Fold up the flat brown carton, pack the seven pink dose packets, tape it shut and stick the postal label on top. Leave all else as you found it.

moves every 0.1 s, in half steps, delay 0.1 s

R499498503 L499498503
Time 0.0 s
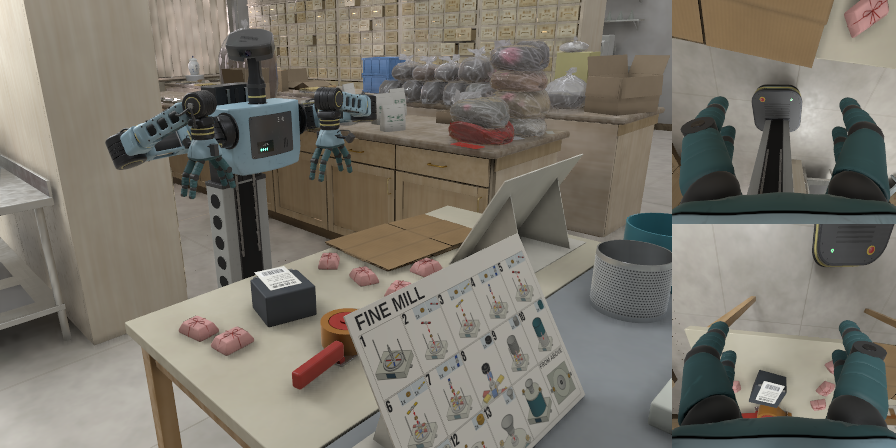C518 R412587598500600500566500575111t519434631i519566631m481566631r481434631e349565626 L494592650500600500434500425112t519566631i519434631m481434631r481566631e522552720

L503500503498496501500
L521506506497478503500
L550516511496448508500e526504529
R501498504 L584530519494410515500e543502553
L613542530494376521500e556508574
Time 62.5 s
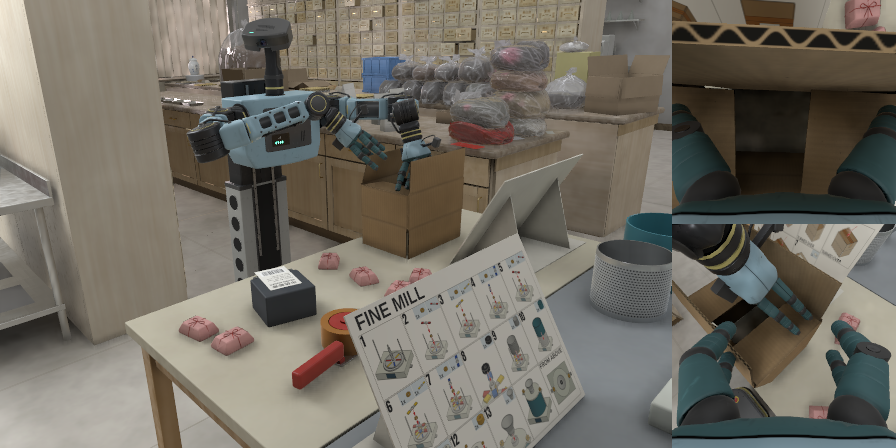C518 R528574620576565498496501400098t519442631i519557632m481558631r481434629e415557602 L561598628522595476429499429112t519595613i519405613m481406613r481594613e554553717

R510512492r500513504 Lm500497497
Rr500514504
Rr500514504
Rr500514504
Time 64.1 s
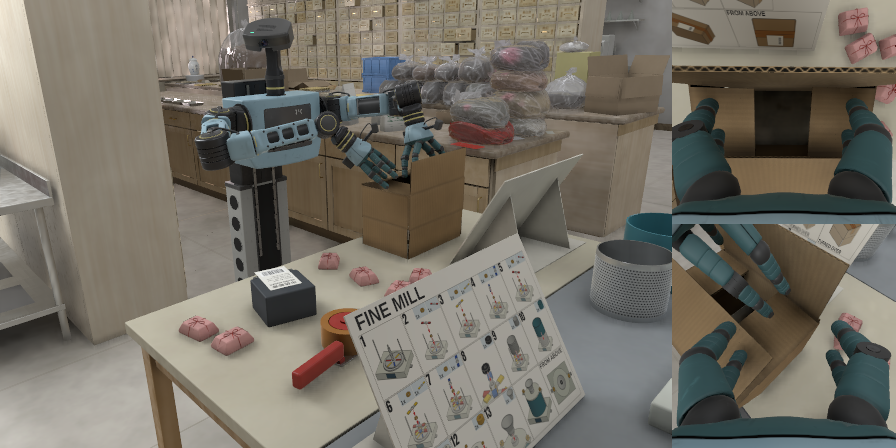C518 R534587615577564497496500400098t519442631i519557632m481558631r481448632e417563603 L564584630523595477427500432112t519570629i519428627m481425626r481574627e554547718

R499522498r500503501 L544406473499500498500i500503502m500505503r500496502
Rr500502500 L560434453t500497501i500504501m500503501r500496501
Rr500502500 L567474442t500491503i500514504m500512504r500487504
Rr500502500 L563508441497500497500t499500500i500501500m500502501r500499501
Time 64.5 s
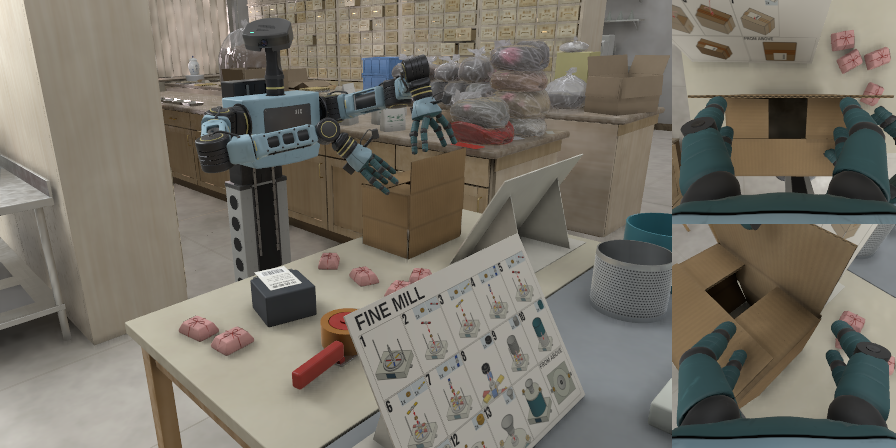C518 R534590615577564497495500400098t519442631i519557632m481558631r481446632e417564603 L570568627523595476427501432112t519566631i519433631m481432630r481567630e549539712

Rr500502501 L544534460t500502500
Rr500502501 L522544484m500496499
L497542509t500502499
L478534528
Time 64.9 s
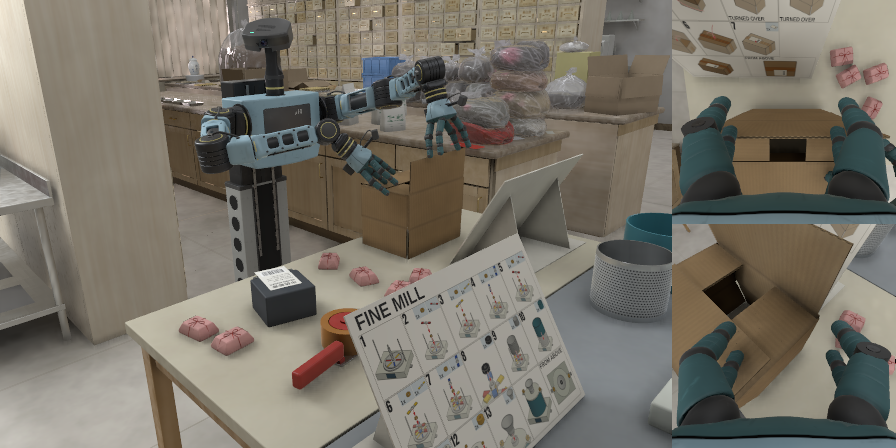C518 R534590614577564497495501400098t519442631i519557632m481558631r481443631e417564603 L577570619523594476427501432112t519566632i519436631m481435631r481565632e542539703

L463530542
L455530549
Rr500503501 L456538550
L457548548
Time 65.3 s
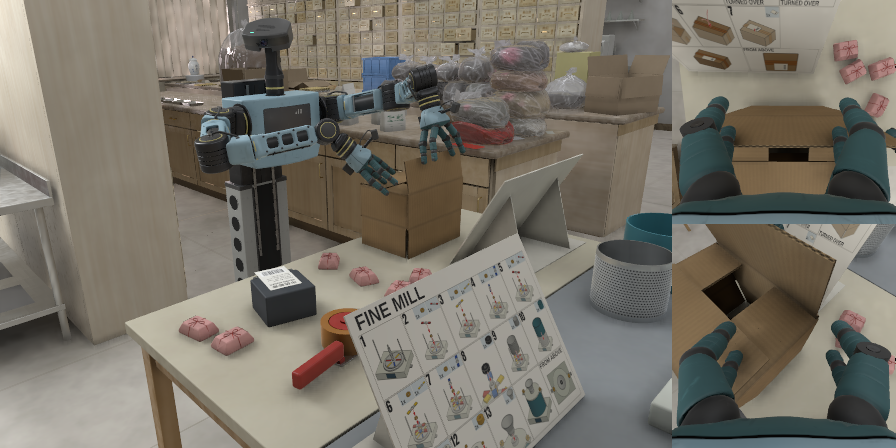C518 R534590614577564497496501400098t519442631i519557632m481558631r481442631e417564603 L573575624524594475427501432112t519566631i519434631m481434631r481567631e550543712

L463558542503500501500r500499500
Rr500505501 L469564533
L477566525
L485564518r500497501
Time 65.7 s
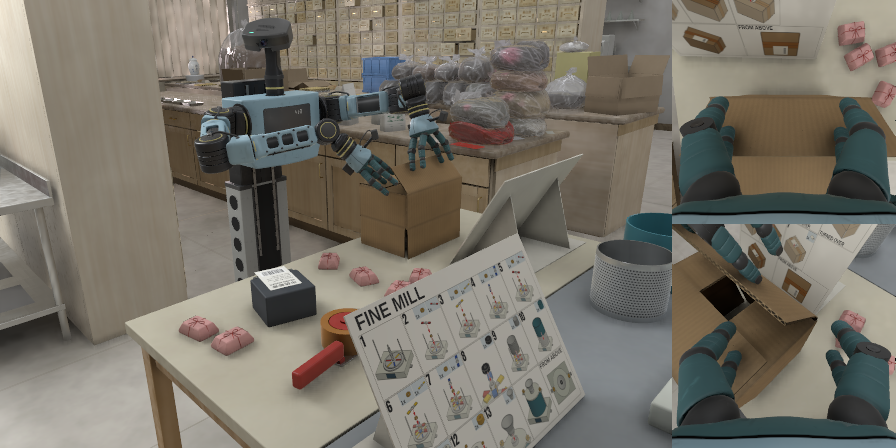C518 R534590614577564497496500400098t519442631i519557632m481558631r481441631e417564603 L567582631524594475427500431112t519566631i519434631m481433631r481568630e555547720

L491558511r500496501
L496548506m500502501
L499532504r500495502
Lr500495502
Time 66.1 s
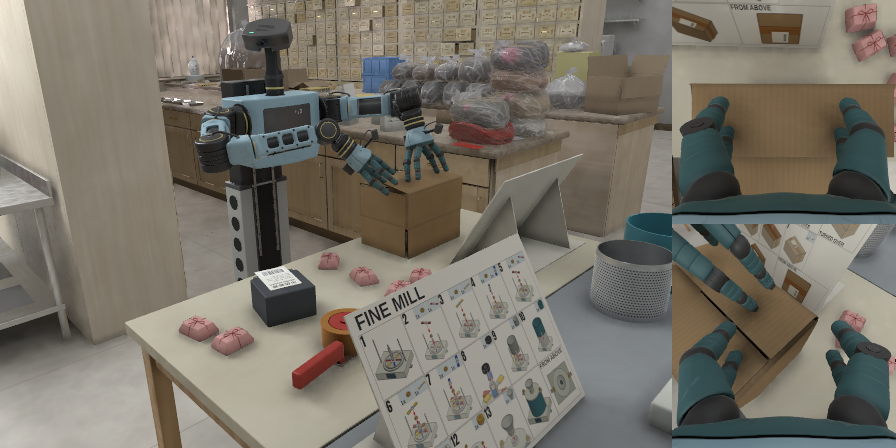C518 R534590614577564497496500400098t519442631i519557632m481558631r481442631e417564603 L565591633524594475427500432112t519566631i519434631m481433630r481568630e557550722

Lr500494502
Lm500503501r500494502
L503506501r500494503
Lr500494503
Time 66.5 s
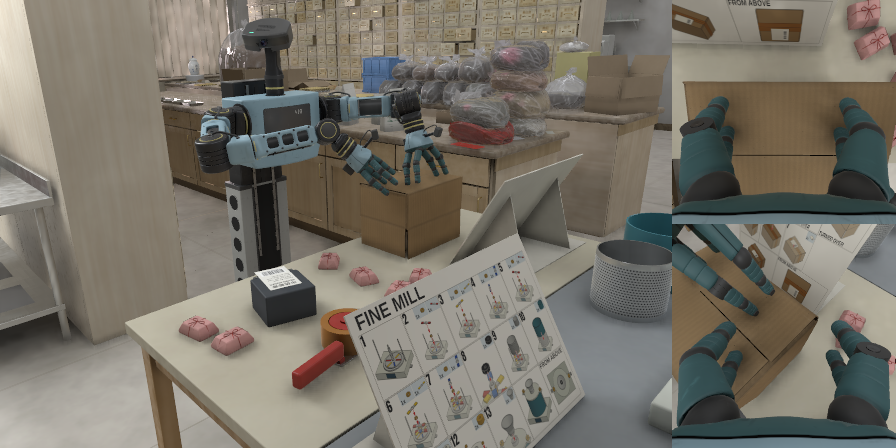C518 R534590614577564497496501400098t519442631i519557632m481558631r481442631e417564603 L564592634524594475427500432112t519566631i519434631m481433631r481568630e557551723

R497492505 L506490498r500493503
R492464509e497476497 L510462492m500503502r500493503
R485434511 L515432487m500503502r500493503
R478408511r500502500 L515410487r500493503
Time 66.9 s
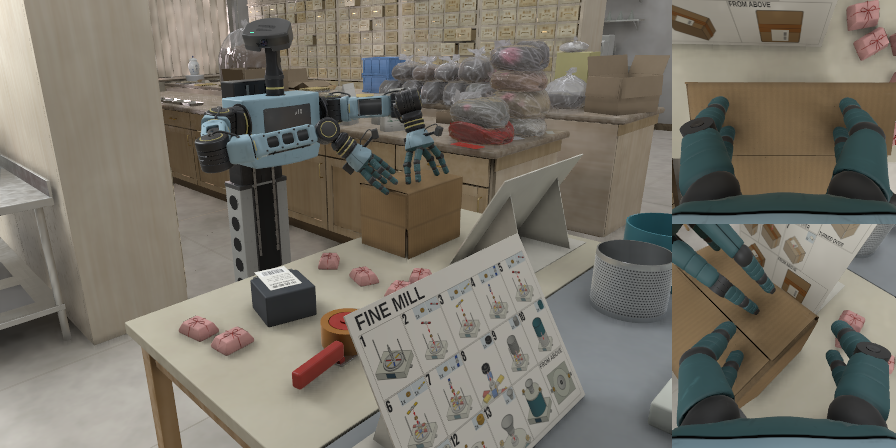C518 R534589615577564497495500400098t519442631i519557632m481558631r481444632e417564603 L565591633523594475427500432112t519566631i519434631m481434631r481567631e557550722

R471402501 L509404489
R461410483r500501500 L506408494m500499499r500497501
R446430465r500499500 L501428497r500502499
R432454447r500497500 L500456500r500505498
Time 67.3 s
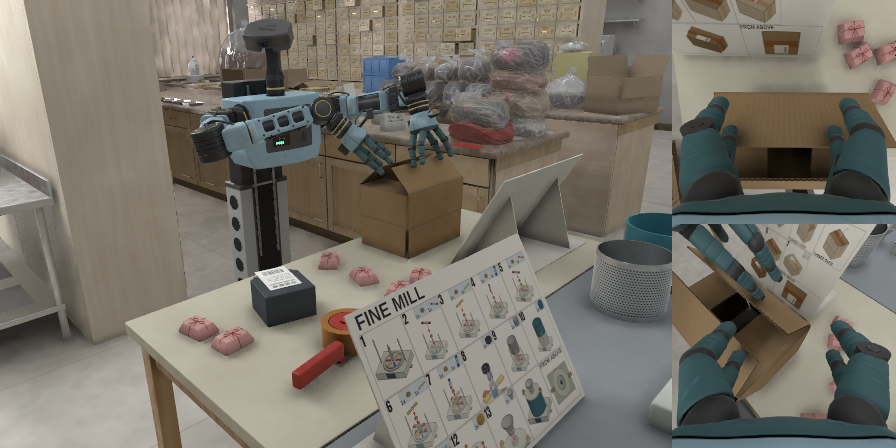C518 R530575615577564496495499400098t519442631i519557632m481558631r481445632e415557602 L567577631523594476427500432112t519566631i519434631m481436632r481561633e554544719

R427476438
R431490438 L498492501
R446498452 Lm500499500
R468500473
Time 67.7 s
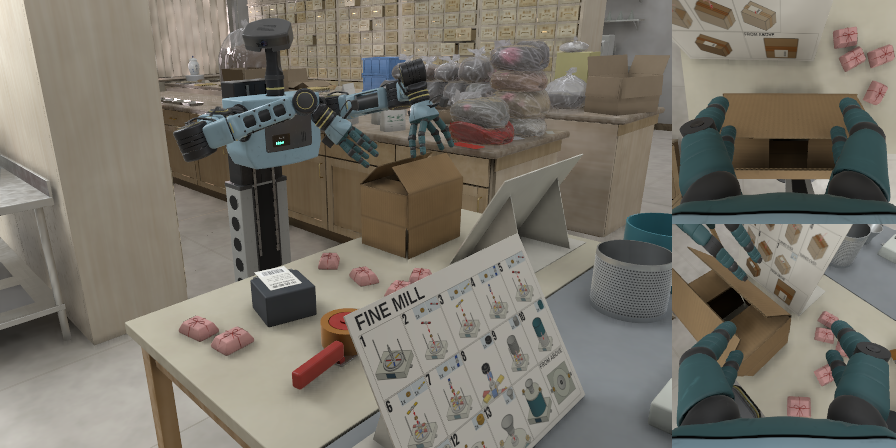C518 R519569605577564496496499400098t519442631i519557632m481558631r481443632e404556602 L567571631524594476427501432112t519566631i519434631m481435631r481565632e553542718

hold
L501500504
hold
hold
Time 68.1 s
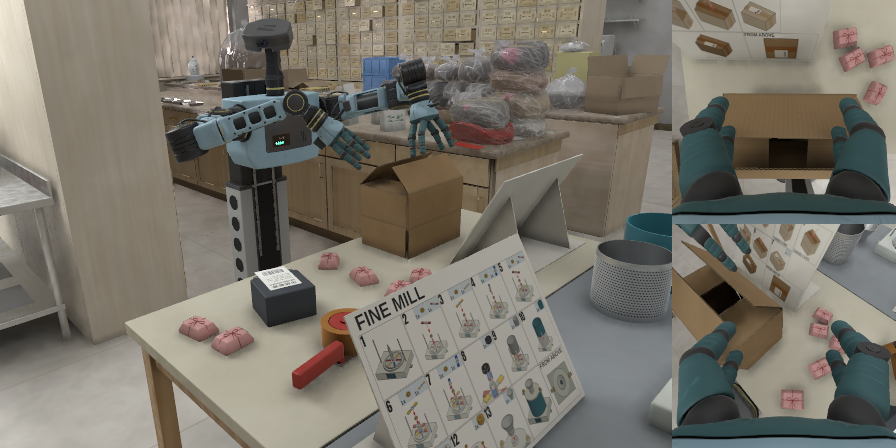C518 R515569602577564496496499400098t519442631i519557632m481558631r481442632e400556602 L567571631524594476427501432112t519566631i519434631m481434631r481565632e553542718

hold
hold
hold
R501500504 L501500504
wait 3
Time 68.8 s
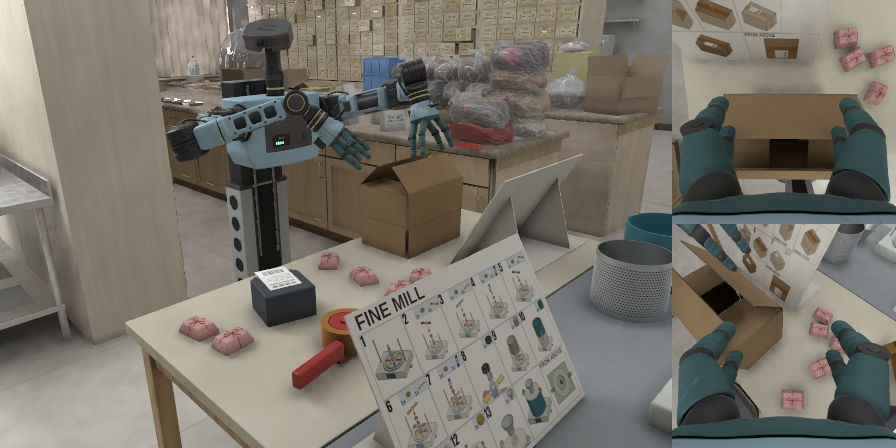C518 R515569602577564496496499400098t519442631i519557632m481558631r481442632e400556602 L568571631524594476427501432112t519566631i519434631m481434631r481565632e553542718

hold
B501499499
B505498494
B512495487
B518492480
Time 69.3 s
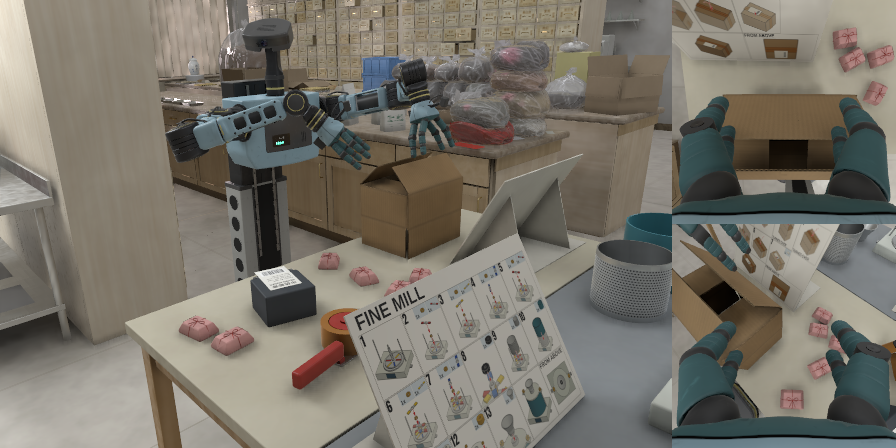C518 R515569601577564495495499400098t519442631i519557632m481558631r481442632e400556601 L567571630524594475427501432112t519566631i519434631m481434631r481565632e553542716

B524489474
B529486468
B535484462
B539481457
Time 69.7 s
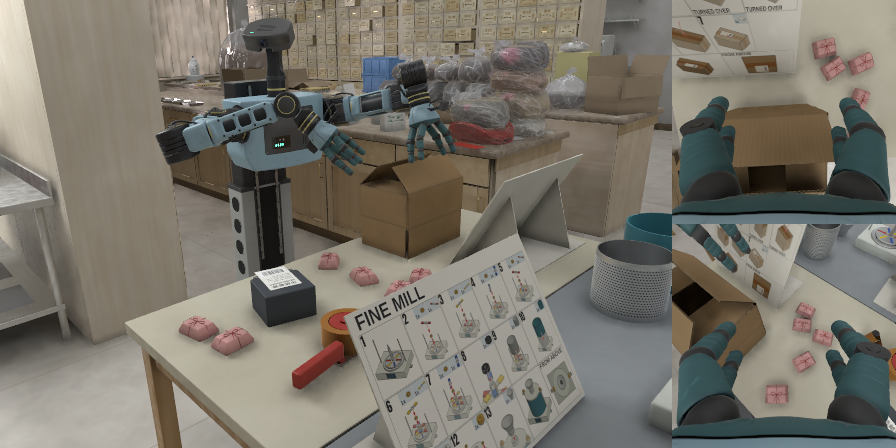C518 R509569585576564490488499401098t519442631i519557632m481558631r481442632e394557595 L563571610522594474422501438112t519566631i519434631m481434631r481565632e555542698

B543479452
B546477448
B550476444
B553474441
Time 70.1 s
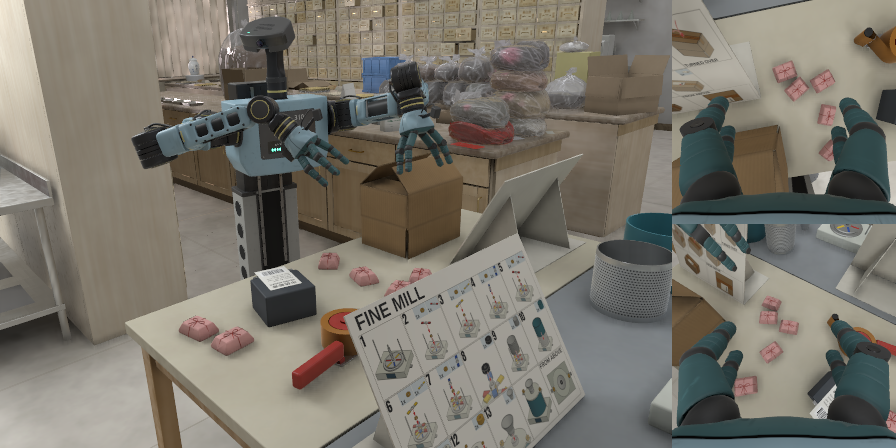C518 R495569558574564479474499403098t519442631i519557632m481558631r481442632e382556583 L552571575518594471414501449112t519566631i519434631m481434631r481565632e556542663

B555472438
B556471437
B556471437
B556472437
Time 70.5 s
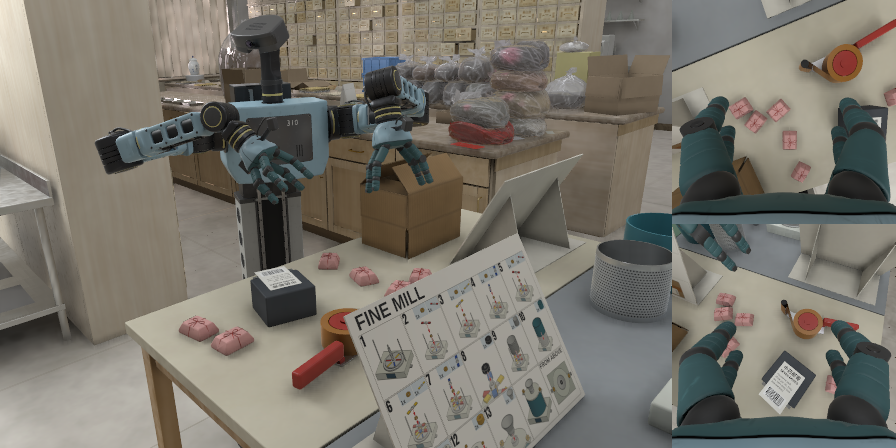C518 R470569525569564466457499410098t519442631i519557632m481558631r481442632e364556570 L530572532512594468406501465112t519566631i519434631m481434631r481565632e549542618

B556472437
B555473438
B553473440
B550475443
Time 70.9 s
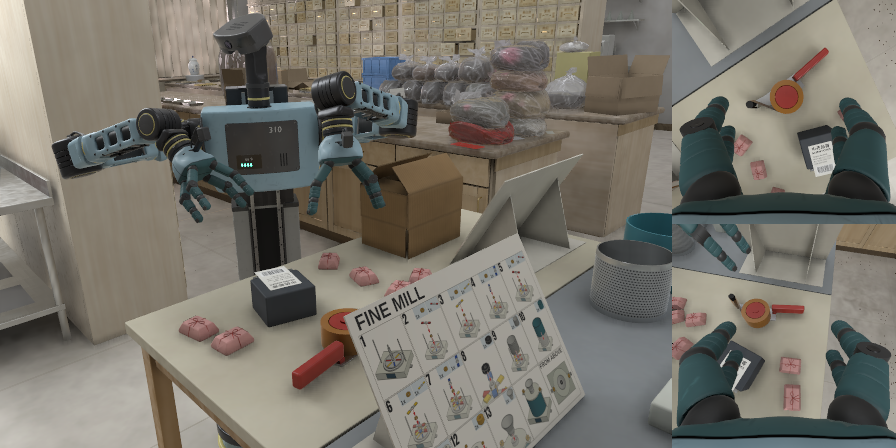C518 R439569497562564454441499419098t519442631i519557632m481558631r481442632e343556561 L499571493506594467401501483112t519566631i519434631m481434631r481565632e534542573

B547477447
B543479451
B540481456
B535483461
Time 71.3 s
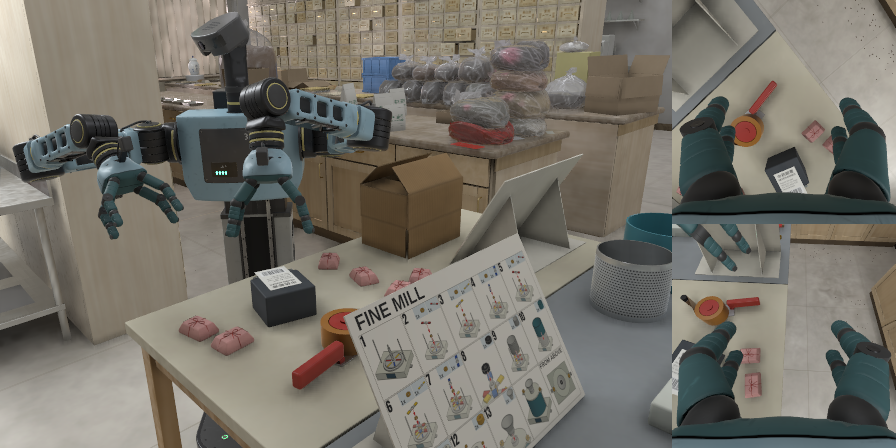C518 R409570478554564445429499429098t519442631i519557632m481558631r481442632e324556557 L467571464501594466400501499112t519566631i519434631m481434631r481565632e515542538

B530486467
B524489473
B519492480
B513494486
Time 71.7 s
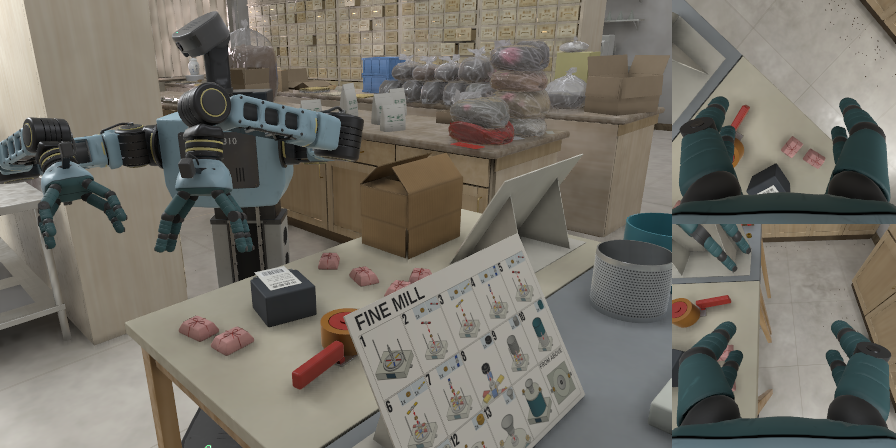C518 R388570468548564440422499437098t519442631i519557632m481558631r481442632e312556555 L444571449498594466400501509112t519566631i519434631m481434631r481565632e500542518

B506497493
hold
hold
hold
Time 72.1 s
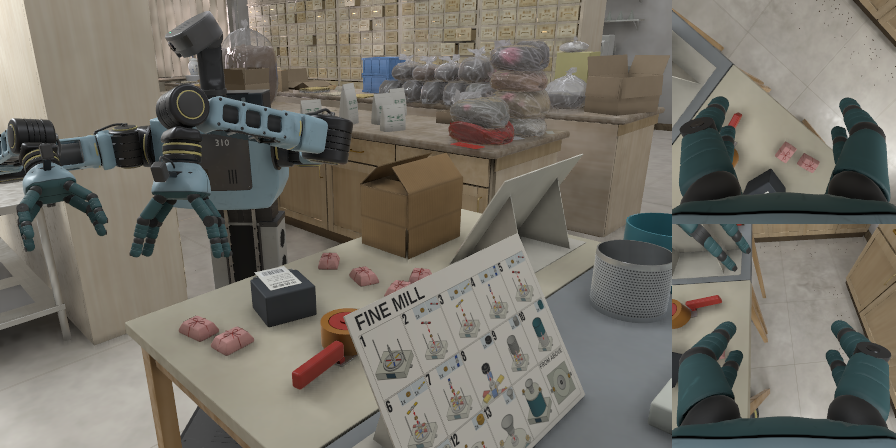C518 R382570466546564439421499439098t519442631i519557632m481558631r481442632e308556555 L438571445497594466401501512112t519566631i519434631m481434631r481565632e496542512

hold
hold
hold
hold
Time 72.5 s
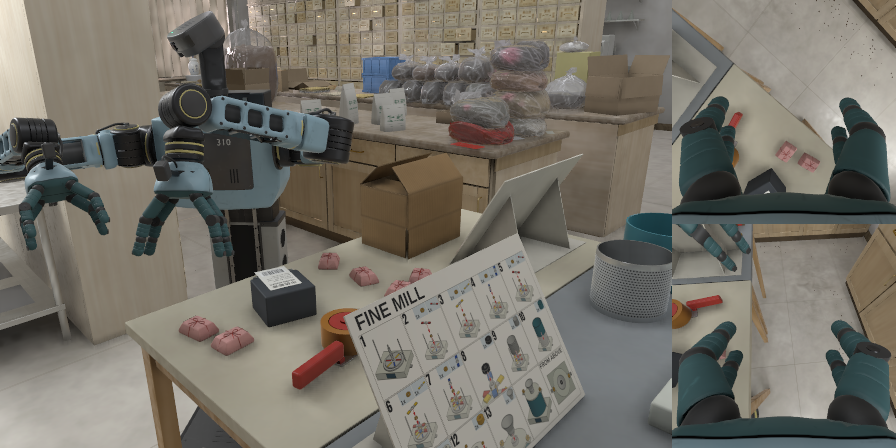C518 R383569467546564439421499439098t519442631i519557632m481558631r481442632e309556555 L438571445497594466401501512112t519566631i519434631m481434631r481565632e496542513

hold
L535524516513508494500t500493500i500507500m500507500r500494500
L566552529525516486500t500487500i500512500m500512500r500489500
L597578539535524480500t500488500i500512500
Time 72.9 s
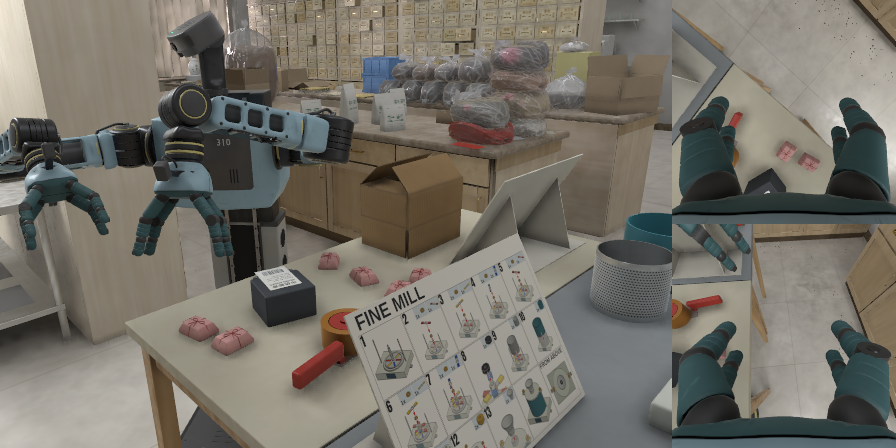C518 R383569467546564439421499439098t519442631i519557632m481558631r481442632e309556555 L439572446497594467401501513112t519565631i519435631m481435631r481565632e496542513

L614592546543530477500t500488500i500511500m500510499r500490499
L622598550547532476500t500488500i500511500m500510499r500490499
L625600553549532477500t500488500i500511500m500511500r500490500
L626602555552532479500t500488500i500511500m500512500r500489500
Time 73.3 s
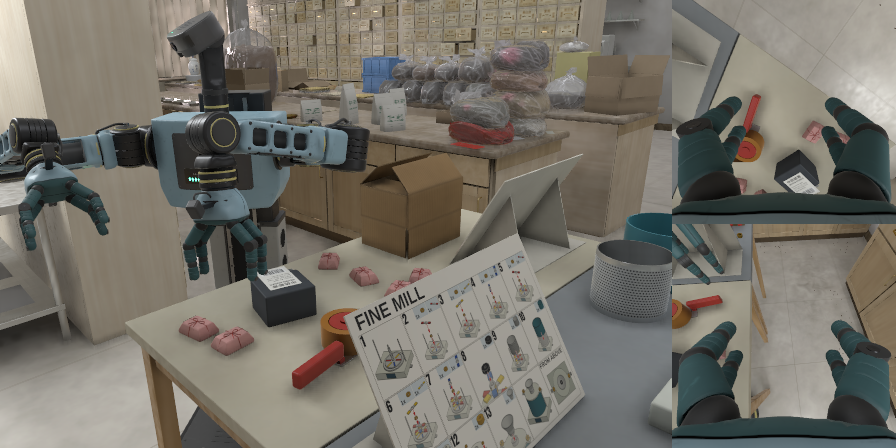C518 R383569467546564439421499439098t519442631i519557632m481558631r481442632e309556555 L456586452505599487404509528083t519549631i519449631m481448631r481552631e505547514

L626602555553532481500t500488500i500511500m500512500r500488500
L625602553553532482500t500488500i500511500m500512500r500489500
Re501500496 L622598550552532485500t500495500i500512500m500512500r500489500e522526510
L605586545545528489500t500495500i500510500m500511500r500489500e516522505
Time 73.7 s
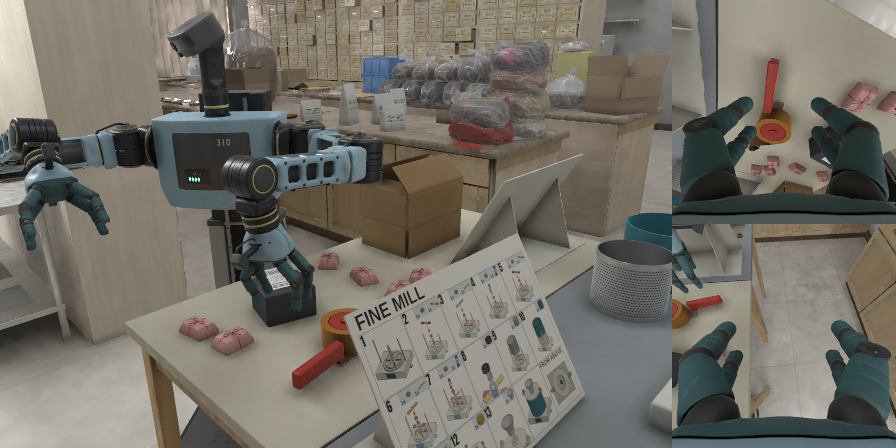C518 R383569467546564439421499439098t519442631i519557632m481558631r481442632e309556555 L476602461517598513412508547056t519534631i519462631m481461631r481539631e512554516

L587570539537522492500t500497500i500505500m500505500r500495500e507516502
L557544525523514494500i500504500m500504500r500495500
L530522515t500494499i500510498m500509498r500491498
L511506507506502498500t500499500i500502500m500501500r500499500
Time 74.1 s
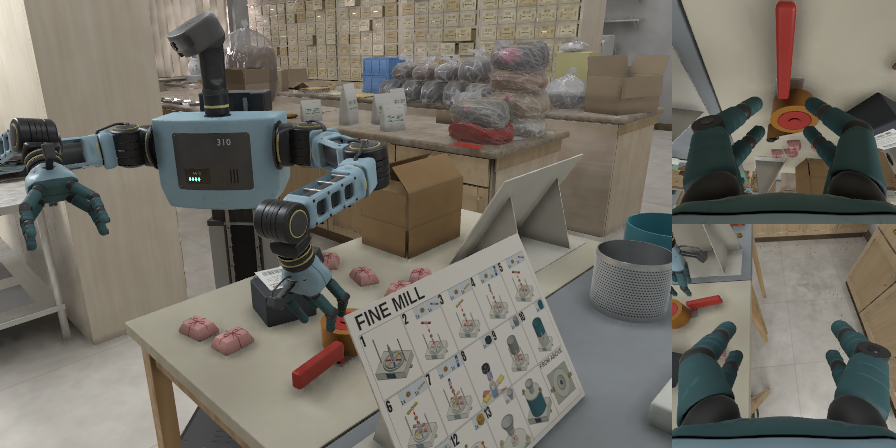C518 R383569467546564439421499439098t519442631i519557632m481558631r481442632e309557555 L492614467525592532420501560043t519529631i519470631m481470631r481531631e514557517

Lm500501500r500499500
hold
Li500498500m500499500
L501514502m500499500
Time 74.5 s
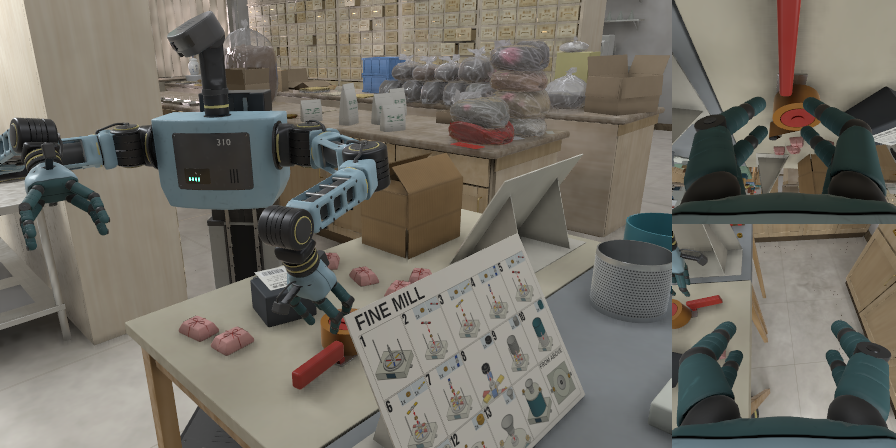C518 R383569467546564439421499439098t519442631i519557632m481558631r481442632e309557555 L493615468526591534420500561039t519528631i519473631m481473631r481528631e514557517

L501542504
L500568506
L500582506
L500580506
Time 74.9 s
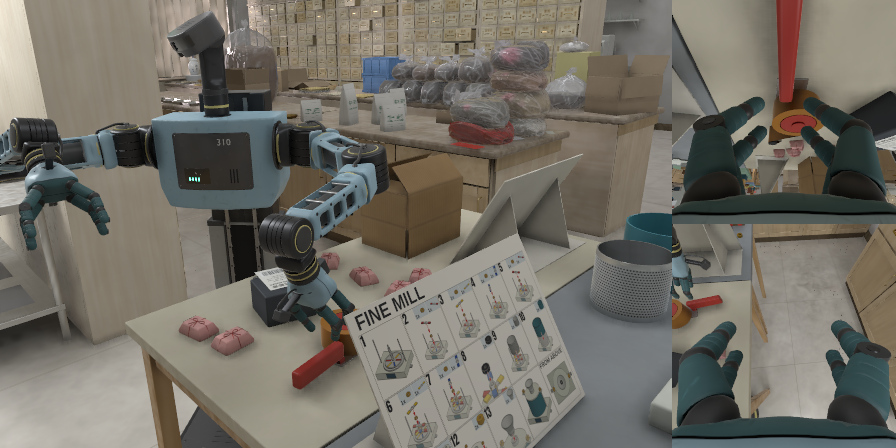C518 R383569467546564439421499439098t519442631i519557632m481558631r481442632e309557555 L493620468526590534420500561040t519528631i519472631m481472631r481528631e514559517

L499572504498502501500
L499558504
L501544504
L501530504
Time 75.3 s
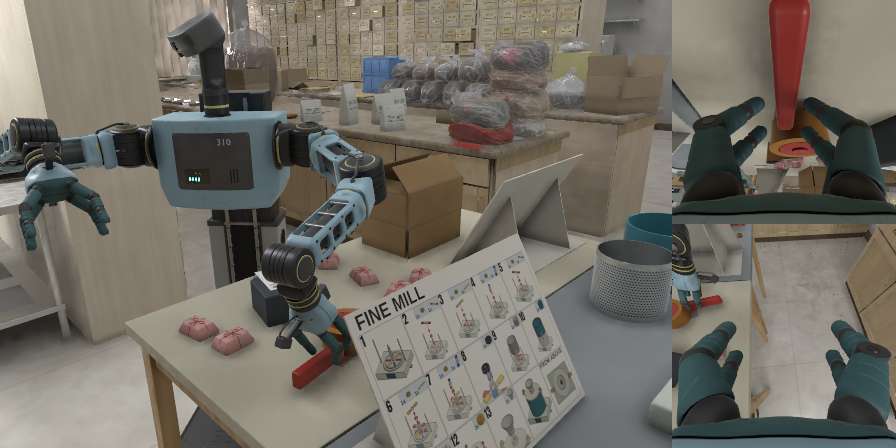C518 R383569467546564439421499439098t519442631i519557632m481558631r481442632e309557555 L493633469526590534421500561040t519528631i519472631m481472631r481528631e512564517

L501516502
hold
hold
hold
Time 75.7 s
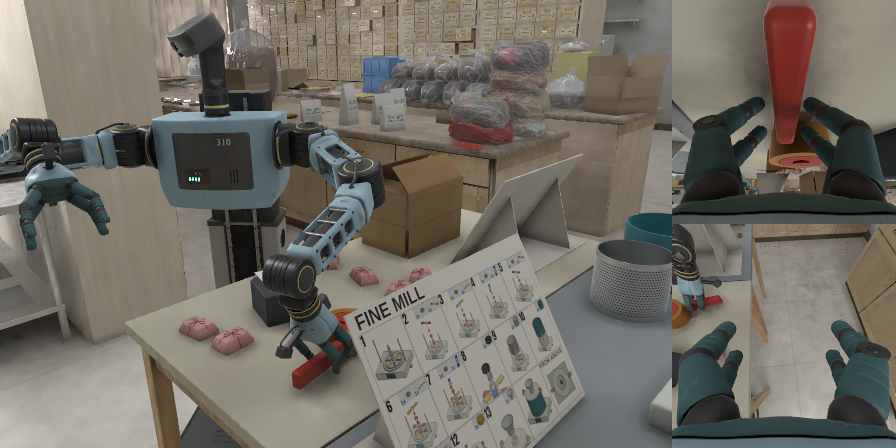C518 R383569467546564439421499439098t519442631i519557632m481558631r481442632e309557555 L493637469526591533421500561040t519528631i519472631m481472631r481528631e512566517

Lt500495500i500505500m500505500r500495500
hold
Lt500495500i500505500r500495500
Lt500495500i500505500m500505500r500495500
Lt500495500i500505500m500505500r500495500
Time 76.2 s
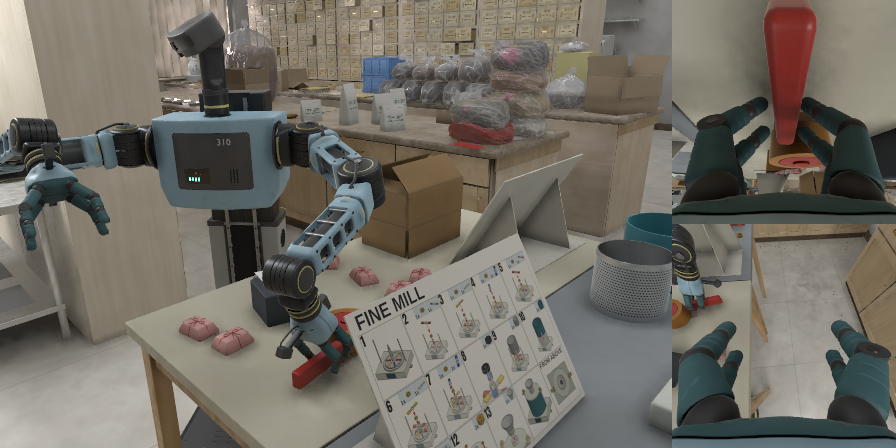C518 R383569467546564439421499439098t519442631i519557632m481558631r481442632e309557555 L493637469526591533421500561031t519523631i519476631m481476631r481524631e512566517

Lt500495500i500505500m500505500r500495500
Lt500495500i500505500m500505500r500495500
Lt500495500i500505500m500505500r500495500
Lt500499500i500501500m500505500r500495500
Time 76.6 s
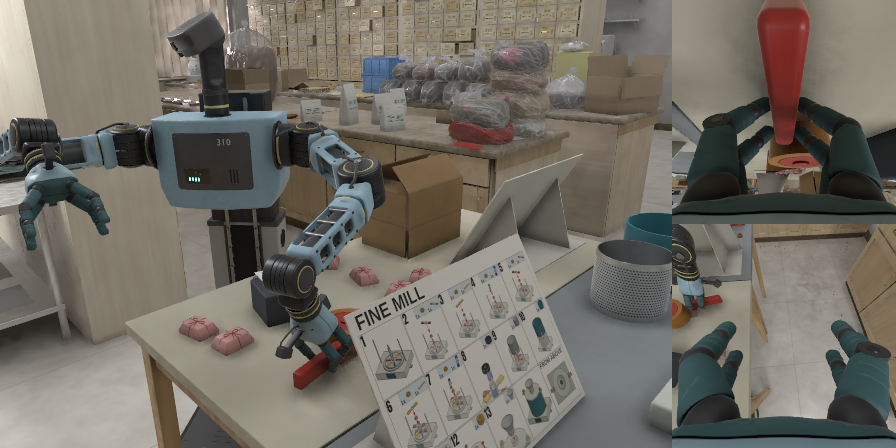C518 R383569467546564439421499439098t519442631i519557632m481558631r481442632e309557555 L493637469526591533421500561021t519518631i519481631m481481631r481519631e512566517

Lt500494498i500509497m500508497r500491497
Lt500483492i500526488m500525488r500475488
Lt500473485i500539475m500538475r500462475
L499496503t500471483i500541471m500540472r500459471
L499482503t500473484i500541472r500460472
L499464504
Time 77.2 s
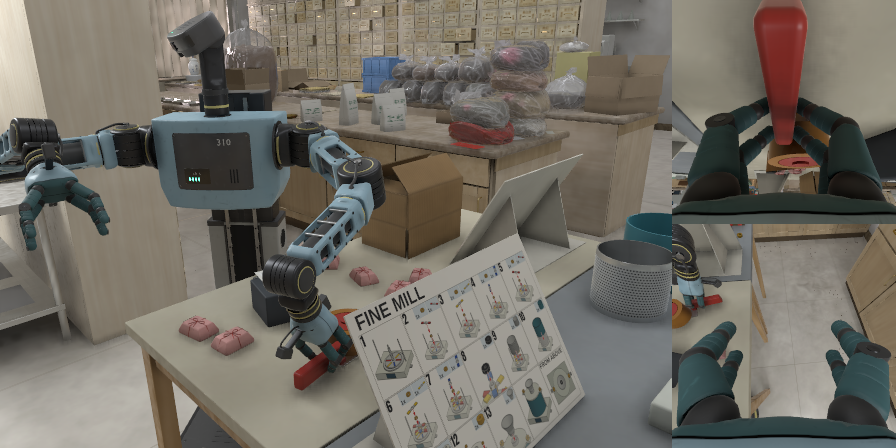C518 R383569467546564439421499439098t519442631i519557632m481558631r481442632e309557555 L493637469526591533421500561015t519515630i519484631m481484631r481515631e512566517

L501438504
L501412502
L499380503
Re501500496 L499358503e504438499
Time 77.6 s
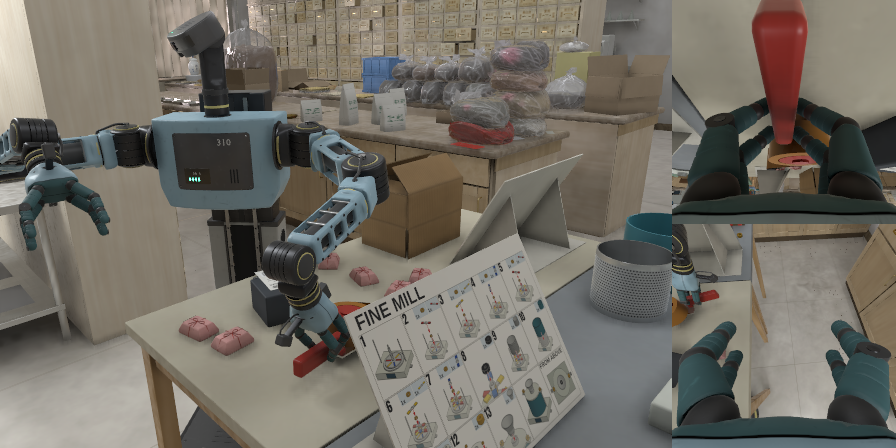C518 R383569467546564439421499439098t519442631i519557632m481558631r481442632e309557555 L493629469525591533421500561015t519515630i519484631m481484631r481516631e514563518

L499342503e495414497
L499334503e485394501
L499326503e476386504
L499324504e465382507
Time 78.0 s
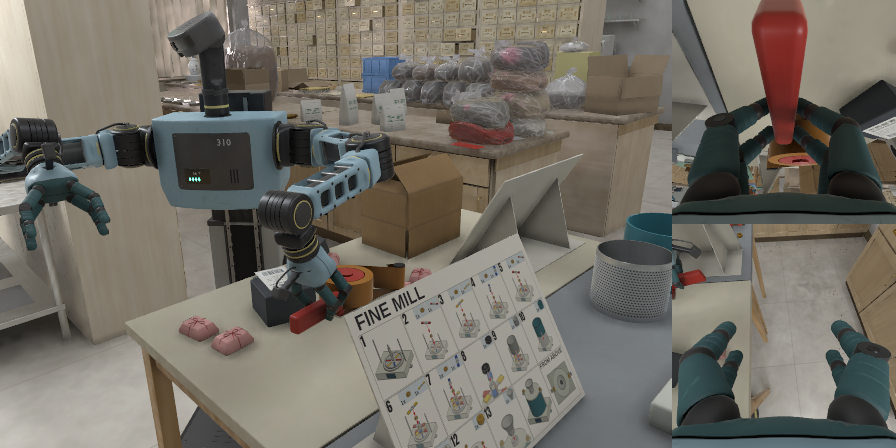C518 R383569467546564439421499439098t519442631i519557632m481558631r481442632e309557555 L493607469525591532421500561015t519515630i519484631m481484631r481516631e516551518

L499326504e455386511
L499332504e442386515
L499350503e432396516
L499376503e427412516
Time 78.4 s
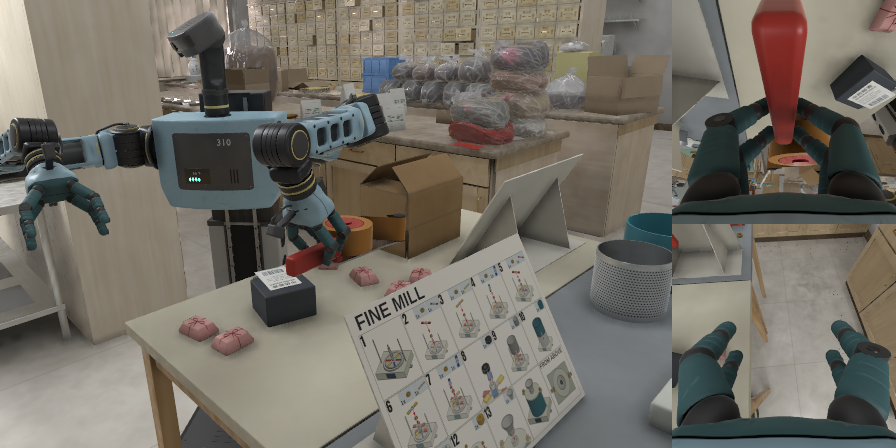C518 R383569467546564439421499439098t519442631i519557632m481558631r481442632e309557555 L493580469525591533421500561015t519515630i519484631m481484631r481516631e511532521

L501416504e442442511
hold
L501482504t500474486
hold
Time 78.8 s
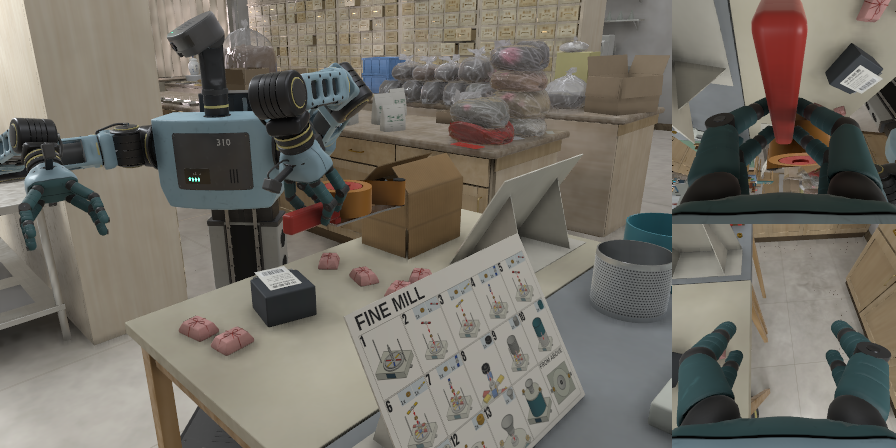C518 R383569467546564439421499439098t519442631i519557632m481558631r481442632e309557555 L493564469525591532421500561015t519515630i519484631m481484631r481516631e503520524

hold
L499498504503500497500
hold
hold
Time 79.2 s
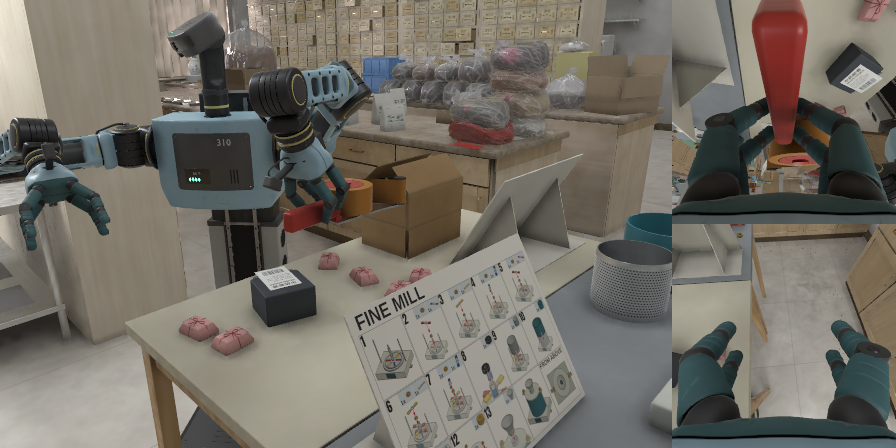C518 R383569467546564439421499439098t519442631i519557632m481558631r481442632e309557555 L493564468525591533421500561015t519515630i519484631m481484631r481516631e503520524

hold
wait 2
L498496507
hold
hold
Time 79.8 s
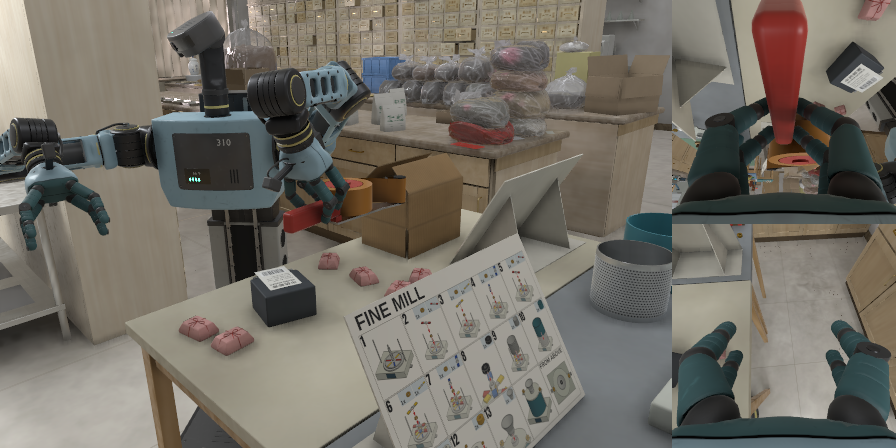C518 R383569467546564439421499439098t519442631i519557632m481558631r481442632e309557555 L493564469526591533421500561015t519515630i519484631m481484631r481516631e502520524

hold
hold
B498501502
B493503508
B485506518
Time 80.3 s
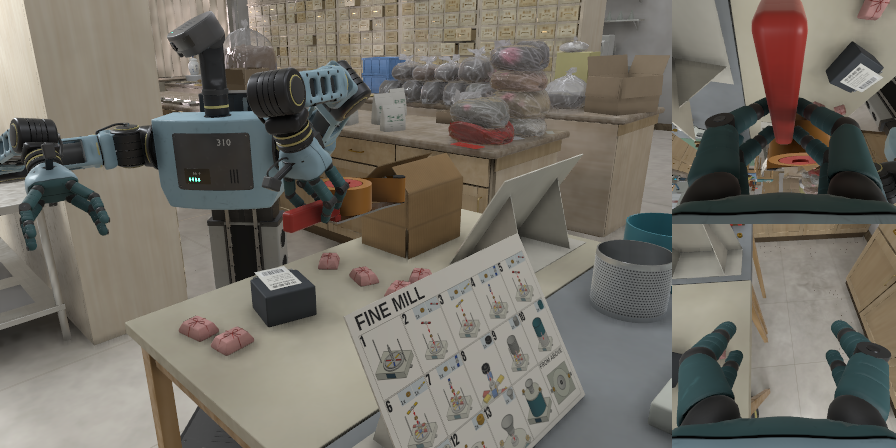C518 R383570467546564439421499439098t519442631i519557632m481558631r481442632e309557555 L493564469526591533421500561015t519515630i519484631m481484631r481516631e503520524

L505496509 B476510528
B467513538
B460516546
B453518553
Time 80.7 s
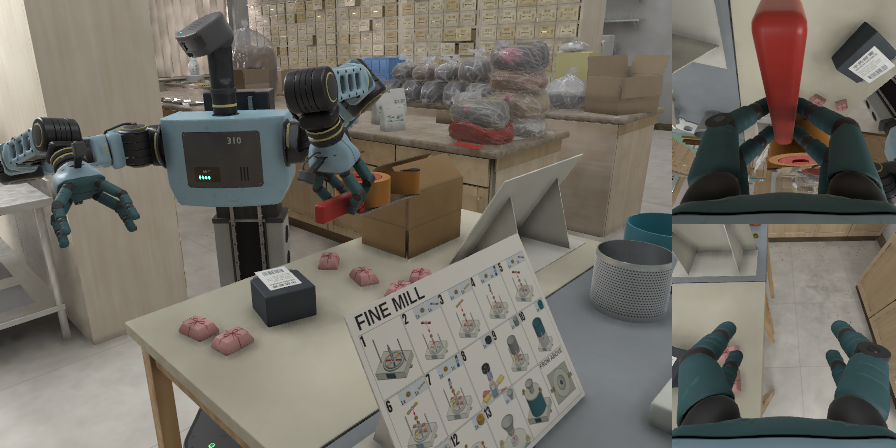C518 R398570472551564443426499433098t519442631i519557632m481558631r481442632e318557555 L507564483524591535416501555015t519515630i519484631m481484631r481516631e514519539

B448520560
B442521566
B438522571
B435523574
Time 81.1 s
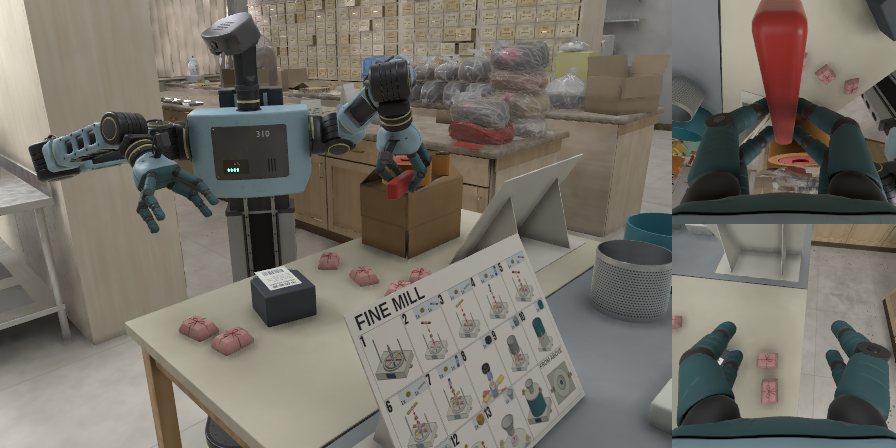C518 R432570490560564452438499421098t519442631i519557632m481558631r481442632e338557558 L538564520517591539408500540015t519515630i519484631m481484631r481516631e534519576

Lt500475487m500540471 B433523577
B432524578
B433524577
B434524575
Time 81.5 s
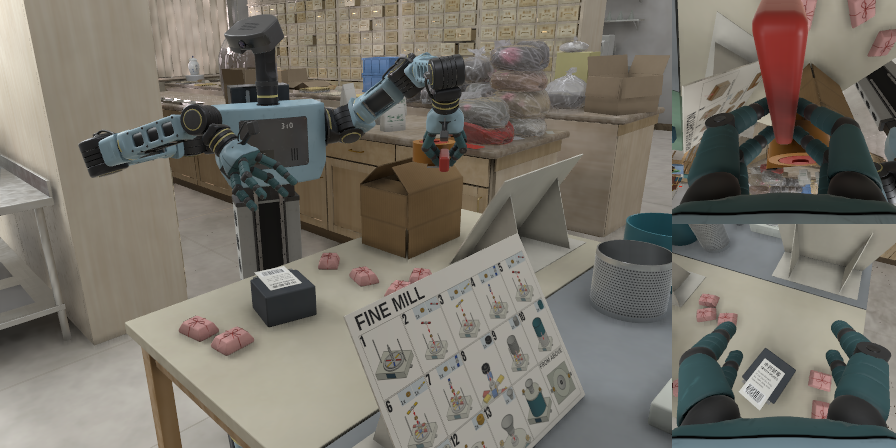C518 R470569522569564467457499410098t519442631i519557632m481558631r481442632e363557566 L566564574508591541402500518015t519515630i519484631m481484630r481516631e550520628

B436522573
B440521569
B445520564
B451519557
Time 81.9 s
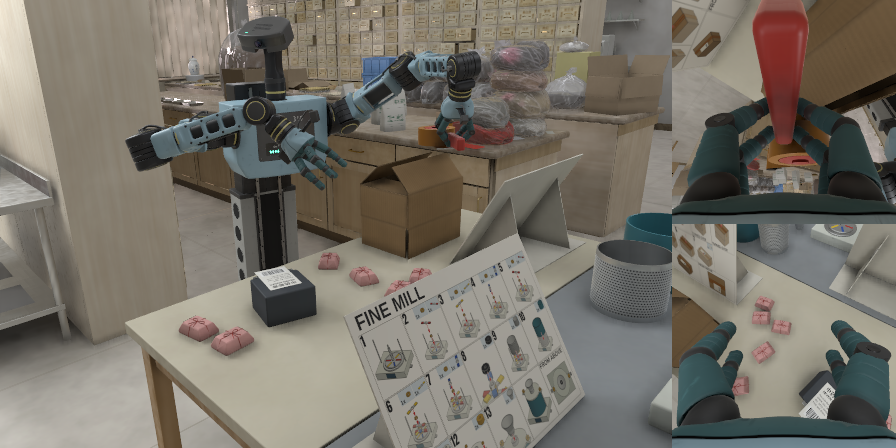C518 R498569559574564482478498402098t519442631i519557632m481558631r481442632e384557580 L582564631499591542400500497015t519515630i519484631m481484630r481516631e553520679

B457517550
B464514542
B471511533
B479508524
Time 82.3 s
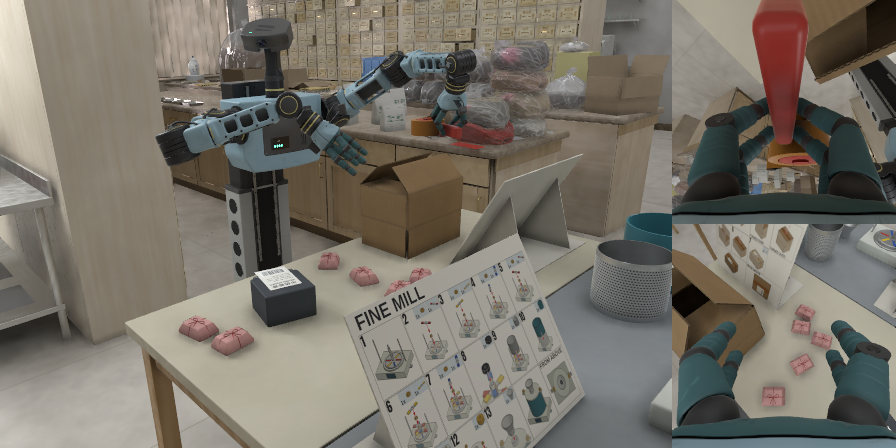C518 R513569589576564494493498400098t519442631i519557632m481558631r481442632e398557592 L585564673492591541402500481015t519515630i519484631m481484630r481516631e550520715

B488505514
hold
hold
hold
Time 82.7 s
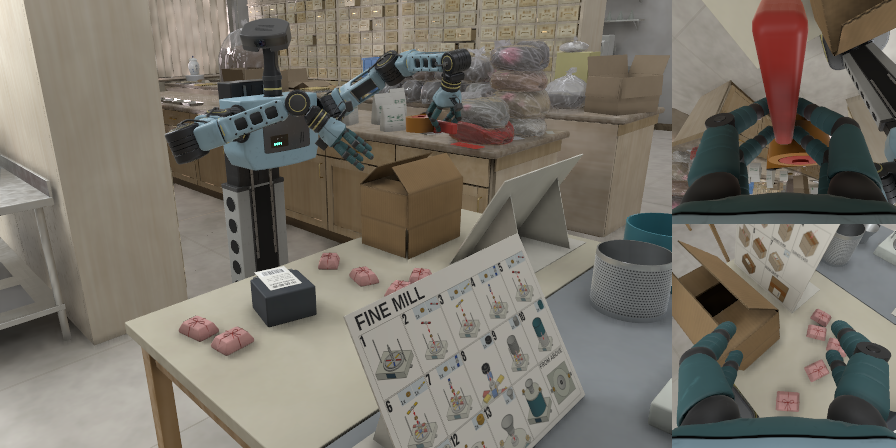C518 R517569599577564497498498400098t519442631i519557632m481558631r481442632e401557596 L584564686491591541403500477015t519515630i519484631m481484630r481516631e547520727

hold
hold
hold
hold
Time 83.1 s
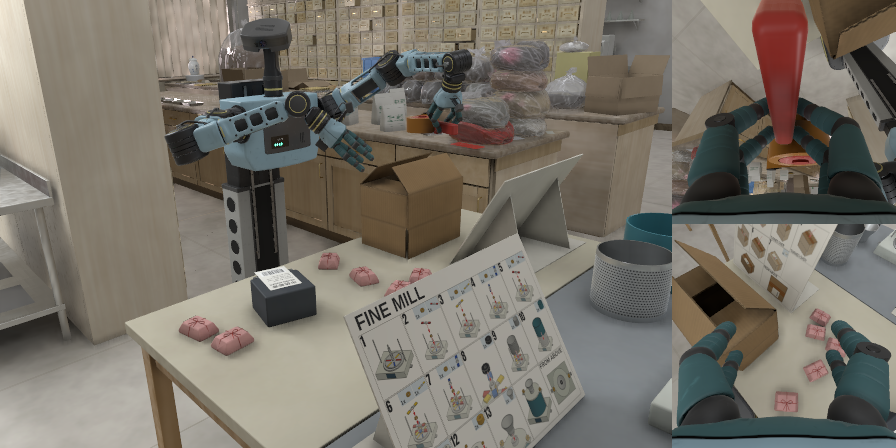C518 R517569598577564497498499400098t519442631i519557632m481558631r481442632e401557596 L584564685491591541403500477015t519515630i519484631m481484630r481516631e547520727

hold
hold
hold
hold
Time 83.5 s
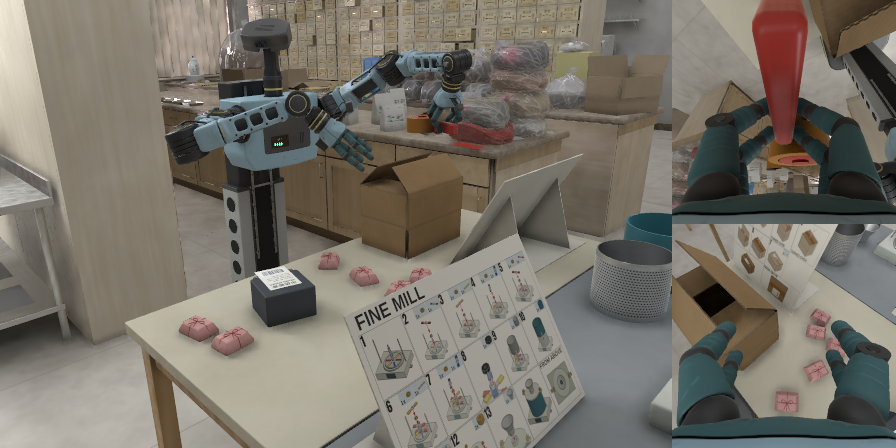C518 R517570598577564497498499400098t519442631i519557632m481558631r481442632e401557596 L584564685491591541403500477015t519515630i519484631m481484630r481516631e547520727

hold
hold
R525500530501500496500
R551500559500500494500
